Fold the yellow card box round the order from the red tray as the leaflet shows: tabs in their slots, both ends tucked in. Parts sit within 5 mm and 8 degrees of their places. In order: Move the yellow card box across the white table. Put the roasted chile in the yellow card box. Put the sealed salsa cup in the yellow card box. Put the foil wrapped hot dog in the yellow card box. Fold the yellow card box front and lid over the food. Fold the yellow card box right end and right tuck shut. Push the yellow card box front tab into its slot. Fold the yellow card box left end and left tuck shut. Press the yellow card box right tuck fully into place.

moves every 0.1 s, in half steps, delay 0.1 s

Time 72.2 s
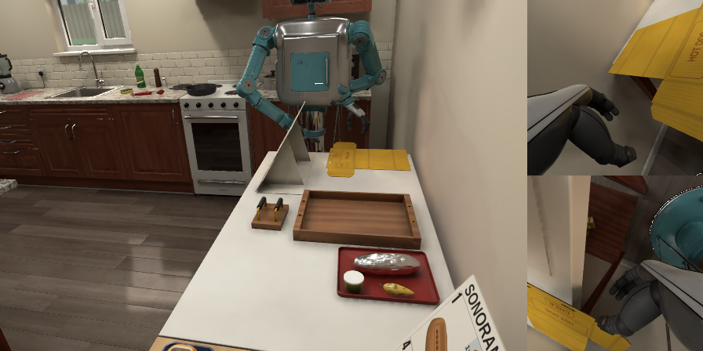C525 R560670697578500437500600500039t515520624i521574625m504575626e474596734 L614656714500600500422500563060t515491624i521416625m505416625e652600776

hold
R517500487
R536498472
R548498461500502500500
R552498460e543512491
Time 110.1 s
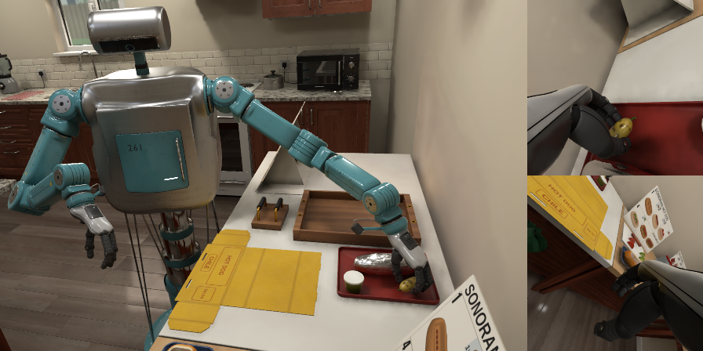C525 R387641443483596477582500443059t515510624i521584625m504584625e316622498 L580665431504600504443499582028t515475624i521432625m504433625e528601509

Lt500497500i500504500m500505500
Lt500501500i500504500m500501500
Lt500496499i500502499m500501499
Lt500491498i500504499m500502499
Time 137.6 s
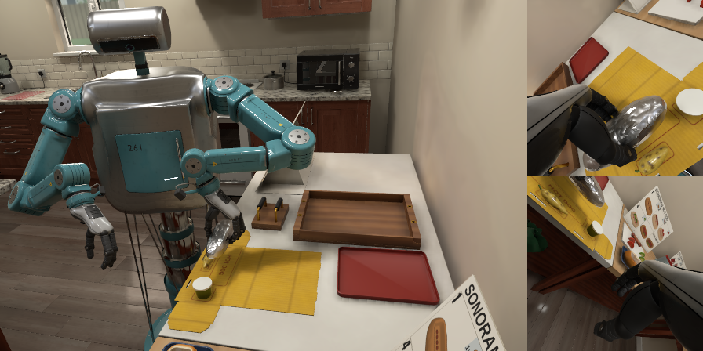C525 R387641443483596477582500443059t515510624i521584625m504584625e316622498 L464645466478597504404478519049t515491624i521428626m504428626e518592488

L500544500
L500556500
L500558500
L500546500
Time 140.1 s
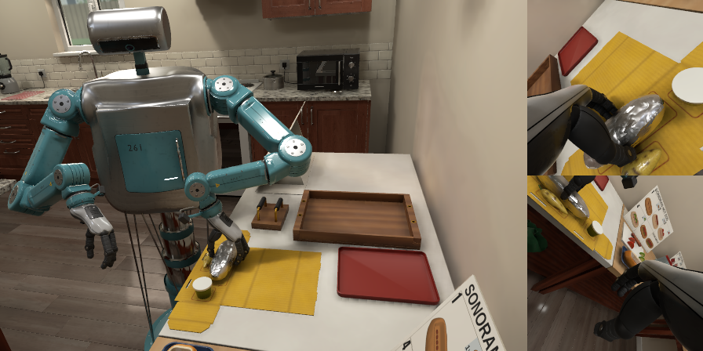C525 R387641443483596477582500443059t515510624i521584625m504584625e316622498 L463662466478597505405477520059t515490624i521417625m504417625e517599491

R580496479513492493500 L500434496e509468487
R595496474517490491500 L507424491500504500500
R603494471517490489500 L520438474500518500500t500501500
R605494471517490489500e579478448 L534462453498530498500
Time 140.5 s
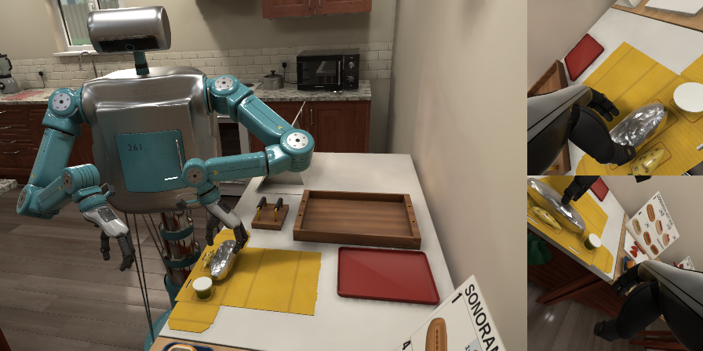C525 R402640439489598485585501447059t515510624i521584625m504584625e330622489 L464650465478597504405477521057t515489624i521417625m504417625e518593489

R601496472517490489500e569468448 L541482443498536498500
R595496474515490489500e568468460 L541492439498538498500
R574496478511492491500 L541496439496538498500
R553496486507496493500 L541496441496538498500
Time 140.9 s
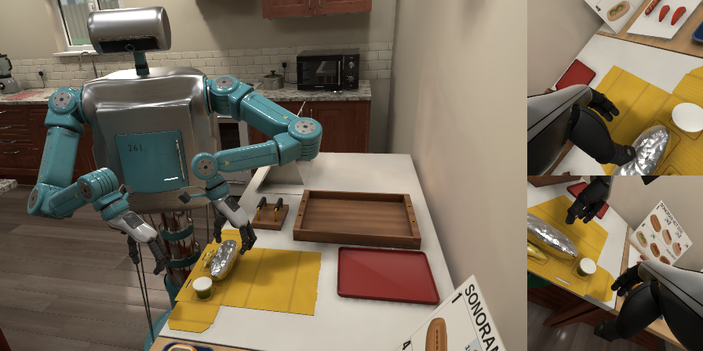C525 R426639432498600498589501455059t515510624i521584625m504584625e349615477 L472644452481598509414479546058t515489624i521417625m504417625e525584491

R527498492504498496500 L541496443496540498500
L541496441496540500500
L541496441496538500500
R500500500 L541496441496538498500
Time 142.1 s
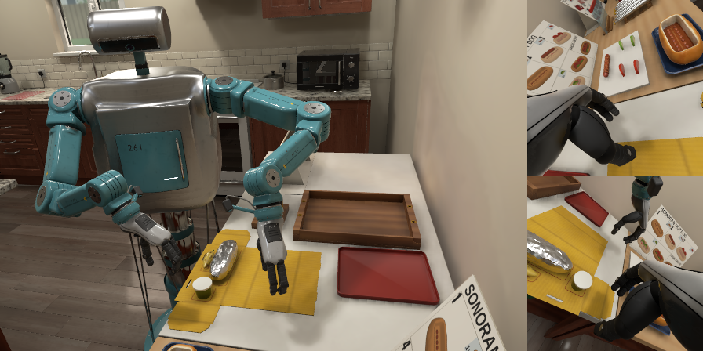C525 R431639431500600500590500456059t515510624i521584625m504584625e352614476 L497642416494599513475486596058t515489624i521417625m504417625e530576495

L539496445496538498500
L537496447496536498500
L530498456496528498500
L521500470496520498500
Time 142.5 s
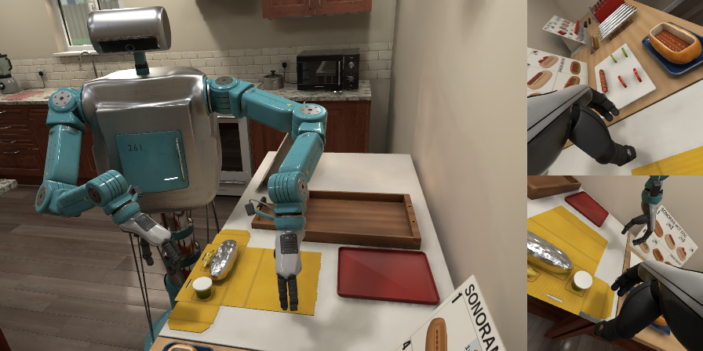C525 R431639431500600500590500456059t515510624i521584625m504584625e352614476 L506641402499599512504488599058t515489624i521417625m504417625e525577489

L511500485498512498500
hold
hold
hold
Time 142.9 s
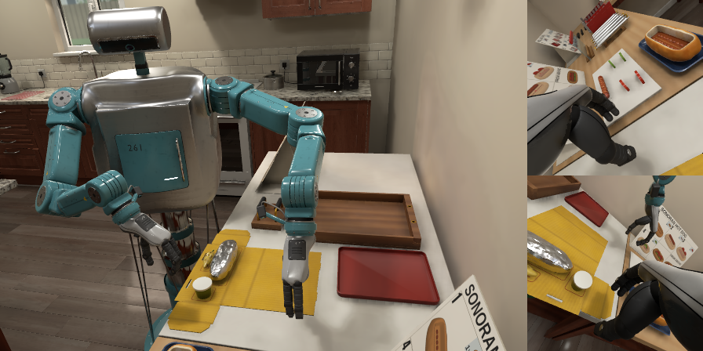C525 R431639431500600500590500456059t515510624i521584625m504584625e352614476 L508641399501599511511489599058t515489624i521417625m504417625e524577487

B500498503
B503492511
B507484522
B512475533
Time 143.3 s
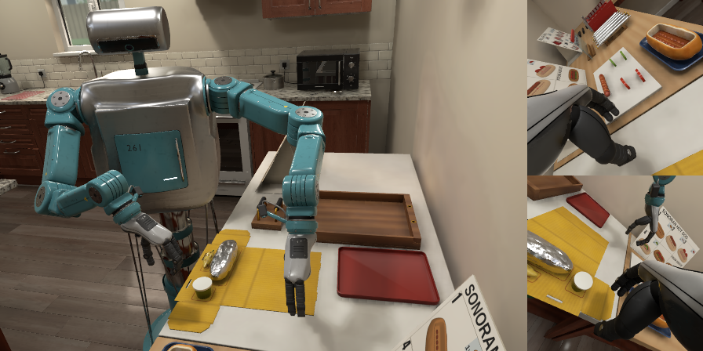C525 R432639430500600500591500459059t515510624i521584625m504584625e351614473 L510641402501599511507489599058t515489624i521417625m504417625e523577490

B516468544
B519461554
B522456562
B524452568
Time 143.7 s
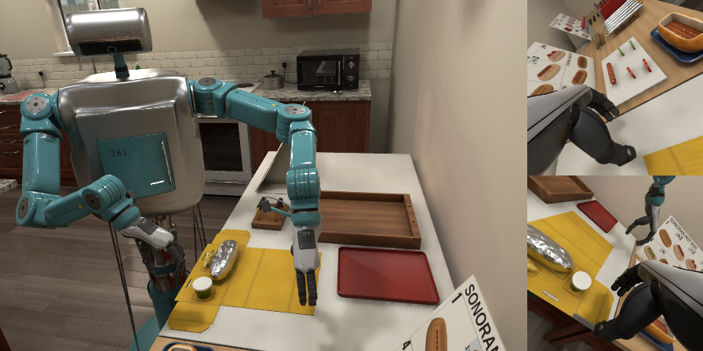C525 R433639427500600500596500472059t515510624i521584625m504584625e348614461 L515641409499599511494489599058t515489624i521417625m504417625e517577497

B526449572
B528447575
B528446576
B528447576
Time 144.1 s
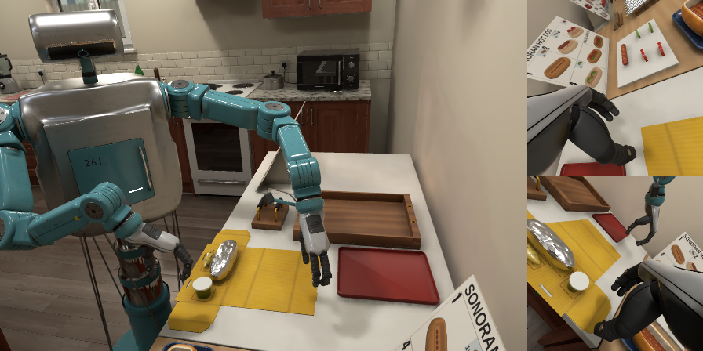C525 R437639422500600500600500494059t515510624i521584625m504584625e347614437 L521641422497599510472489595058t515489624i521417625m504417625e504577509

B527449573
B525452568
B522456562
B519461555
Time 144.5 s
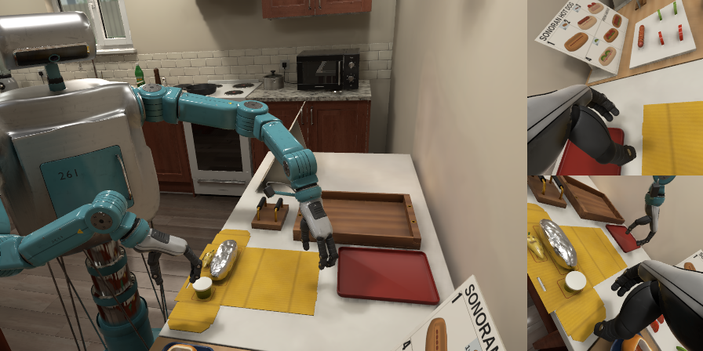C525 R443639417500600500598500518059t515510624i521584625m504584625e352614407 L524641438495599509450489586058t515489624i521417625m504417625e484577519

B516467546
B512475535
B508483524
B504491513
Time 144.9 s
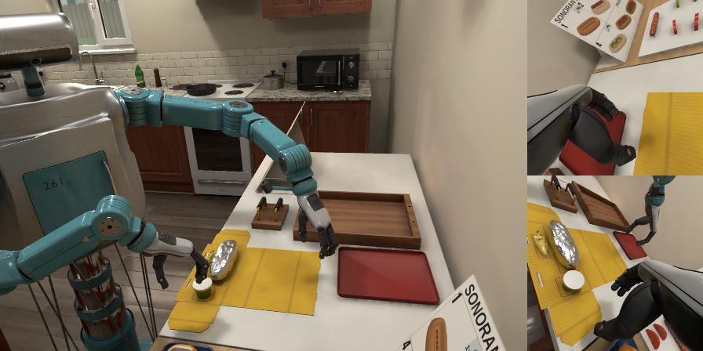C525 R446639416500600500596500529059t515510624i521584625m504584625e357614396 L524641445494599509441489580058t515489624i521417625m504417625e476577521

hold
hold
hold
hold
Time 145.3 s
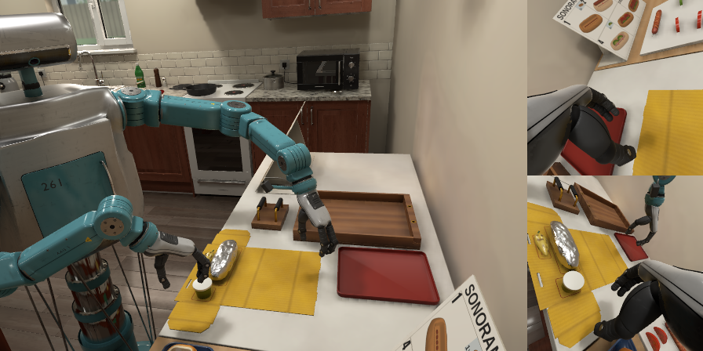C525 R446639416500600500595500530059t515510624i521584625m504584625e357614395 L524641447493599509440489579058t515489624i521417625m504417625e475577521

hold
E508502
E532508
E564515
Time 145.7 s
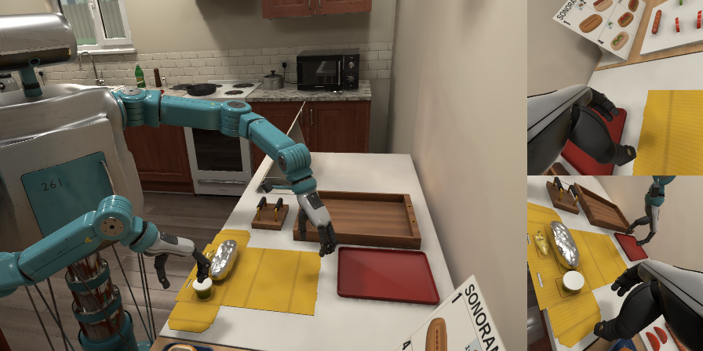C525 R446639416500600500595500530059t515510624i521584625m504584625e357614395 L524641446493599509440489579058t515489624i521417625m504417625e475577521

E593522
E607525
E601524
E576518
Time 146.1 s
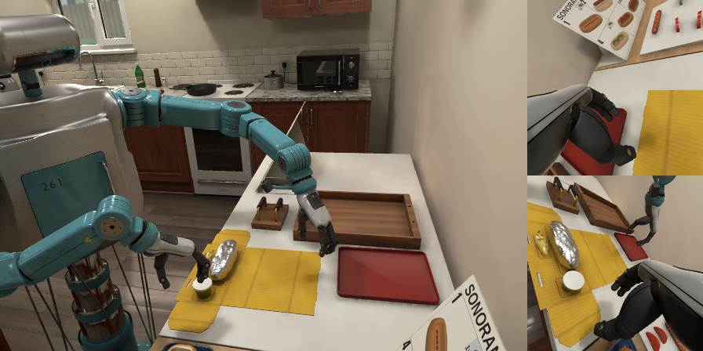C525 R446639416500600500595500530059t515510624i521584625m504584625e357614395 L524641446493599509440489579058t515489624i521417625m504417625e475577521

hold
hold
hold
hold
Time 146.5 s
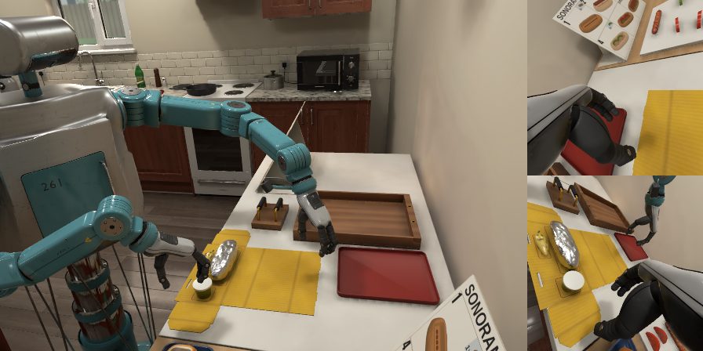C525 R446639416500600500595500530059t515510624i521584625m504584625e357614395 L524641446493599509440489579058t515489624i521417625m504417625e475577521

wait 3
Li500499500m500501500
Lt500505501i499494501m500511496
Lt500513501i497487501m501529482
Lt500518500i495482499m502534464
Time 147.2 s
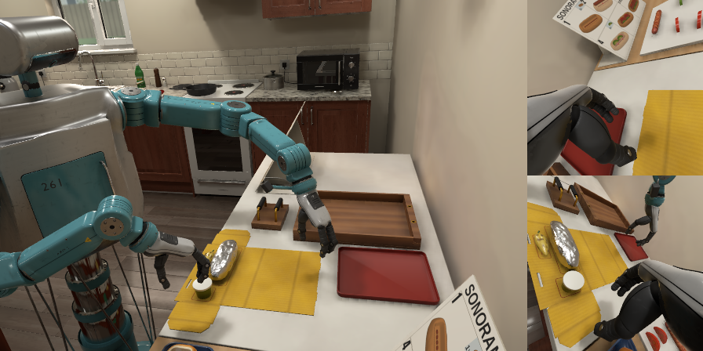C525 R446639416500600500595500530059t515510624i521584625m504584625e357614395 L524641446493599509440489579059t515493625i521412626m504425622e475577521

Lt500517498i495487498m502525460
Li497492498m501510471
hold
Lm500501494
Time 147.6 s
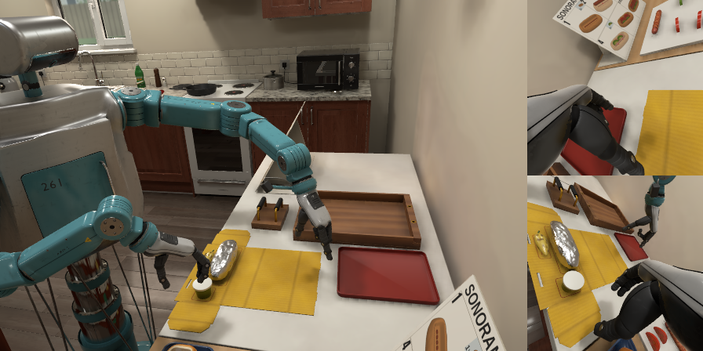C525 R446639416500600500595500530059t515510624i521584625m504584625e357614395 L524641446493599509440489579070t515511623i515396624m506456578e475577521

hold
R500512500 L500504500t500496501i500506501
R498536502 L500510500t500490501i500511501
R498564502 L500516502t500487501i500511500
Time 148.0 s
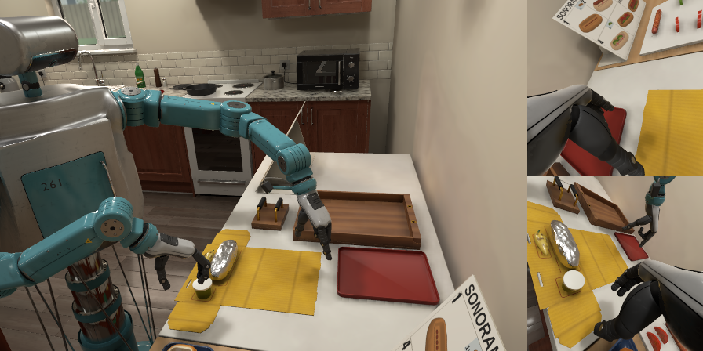C525 R446642416500600500595500530059t515510624i521584625m504584625e357615396 L524642446493599509440489579062t515507624i515403626m506457575e475578521

R498586502 L500518502t500488499i500507498
R498590502 L498518500t500490494i500508490
R498580502500498498500 L498518500t500488486i500512482
R498562502 L500518502t501489484i501510485
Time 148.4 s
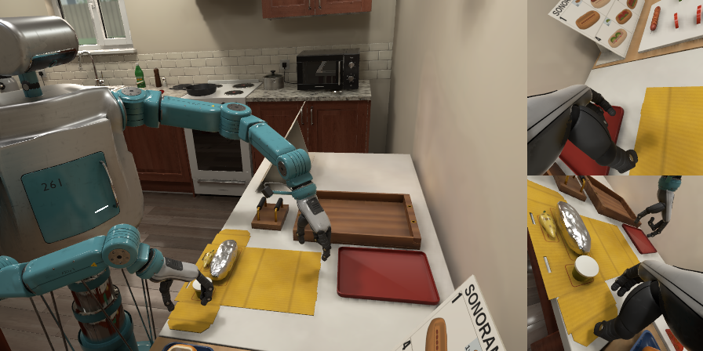C525 R446658417500600500595500530059t515510624i521584625m504584625e354619398 L524646447493599509440489579042t515493621i515416620m506457575e475579521

R500544500 L500520502t500496491i500502493
R500532500 L500524502t500499497i500499500
R500526500 L500526502t499497500i500503500m500500499
R498524498 L500526502t500499498i500501499m500499500
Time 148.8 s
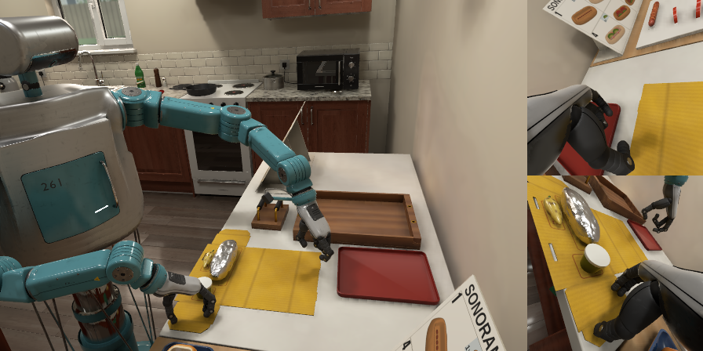C525 R446666417501600500595499531061t515508624i521584625m504584625e353621401 L524651447493599509440489579030t516485609i516422609m506457574e474582520

R496526498 L500526500500498500500t500497499i500502499m500500499
L500528498t500499498i500500499m500500501
Rt501503501m500501501 L502526500
L502522500
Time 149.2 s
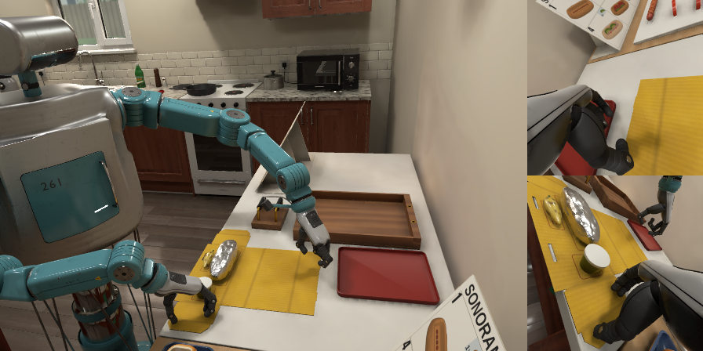C525 R447666417501600500595500531061t514507624i521584625m504583625e353620401 L523656447493599509439489579028t516483607i516424608m506457575e473584519

Rt501504500i499501501m499502501 L502516500
R494526497 L502514500
Rt502505500 L502514500m500500499
Rm500503501 L502514500
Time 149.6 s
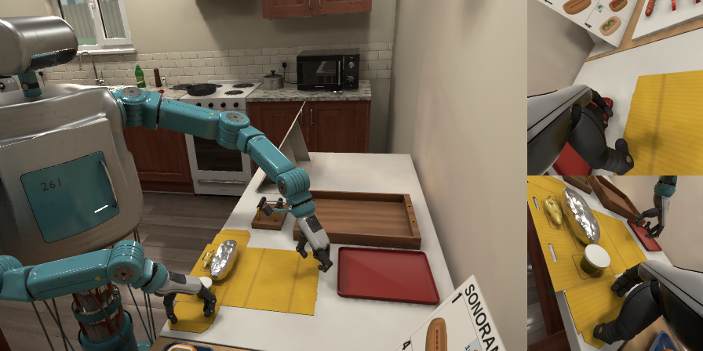C525 R446666417501600500595499531061t514507624i521584626m504583625e353621401 L523659448493599509439489579028t516483607i516424607m506457575e473586518

R496526496t502506501 L502514500
L502512500
hold
R496526496500502502500t502506500
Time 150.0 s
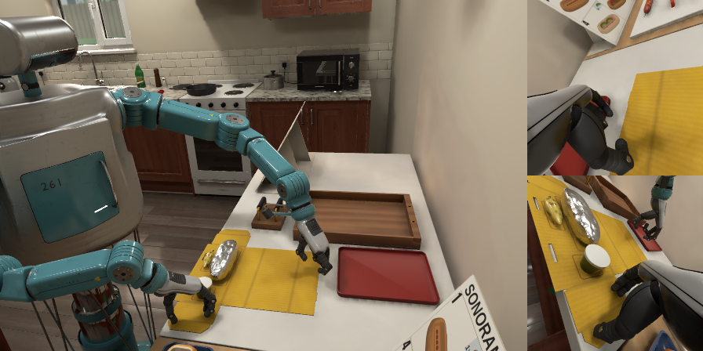C525 R446666417501600500595499531061t514508625i521584626m504584625e353621401 L523661448493599508439489579028t516483607i516424607m506457574e473587518

Rt502504500m500502500
Rt501506500i500498500m500499500
Rt501510500i500495500m500498500
Rt501511500m500497500
Rt501510500m500498500 L506502497
Rt501509500
Rt501508500i500496500
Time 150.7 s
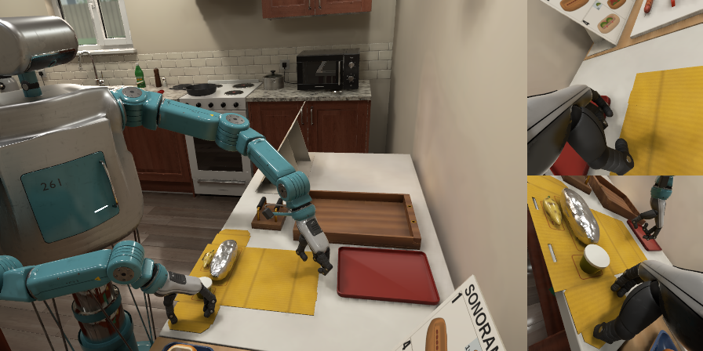C525 R447666417501600500595499531061t514507624i521584626m504582625e353621401 L523661448494599509439489579028t516483607i516424607m506457574e473587517

Rt501507500i500497500m500500499 L502502498
Rt501506500
Rt501505500i500499500m500501500 L502506498
Rt501504500 L504522498502500502500
Rm500501501 L504542496507500505500
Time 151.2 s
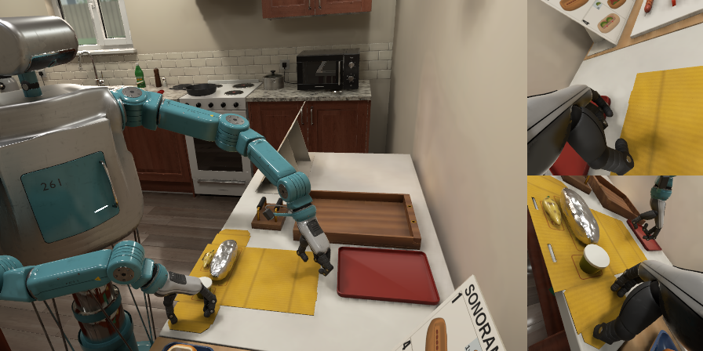C525 R447666417501600500595499531061t514507624i521583626m504583625e353621401 L524662448493599509439489579028t516483607i516424607m506457574e472587517

L503546494507500505500
Rt501503500m500501500 L502538496
Ri499500500 L498522498
L494508499
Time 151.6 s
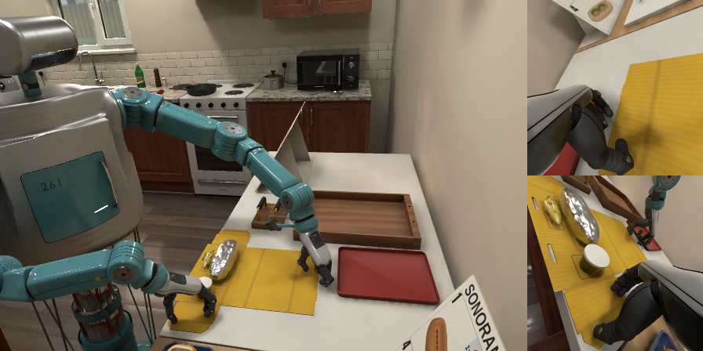C525 R447666417501600500595499531061t514507624i522583626m504583625e353621401 L524670447491599512440485578028t516483607i516424607m506457574e470591510

L492504499i500499500
L492504497
L494504497i500499501
hold
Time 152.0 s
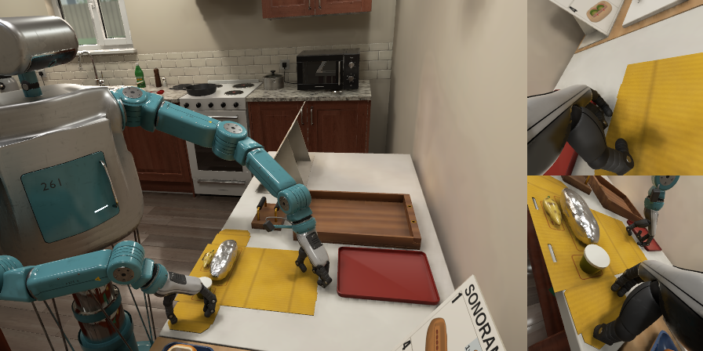C525 R447666417501600500595499531062t514506624i521583625m504583625e353621401 L522670447491599512439485578028t516483607i516422607m506457574e471591511

hold
L498506496
Li500501501
L498502496496502496500
Rt501503501 L496496498489502493500i500501501e505492530
L496488500487500489500
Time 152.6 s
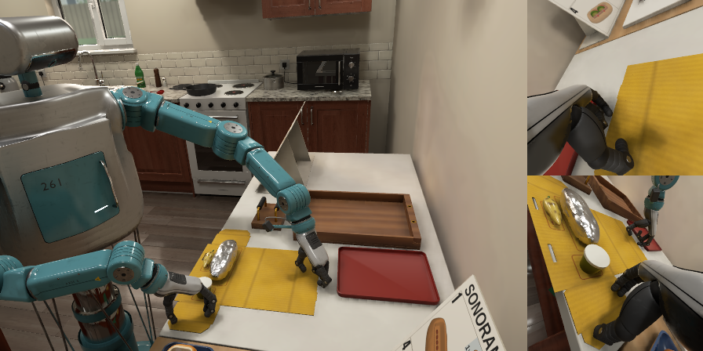C525 R447666417501600500595499531062t514506624i521583625m504583625e353621401 L522670447493599509439489579029t516483607i516422608m506457574e471590515

L496480498487500489500i500503499
Rt501504500 L494474499487502491500
Rt501506500i500498500 L494470499489502491500i501503499
Rt501507500m500499500 L490468499489500491500i501504498
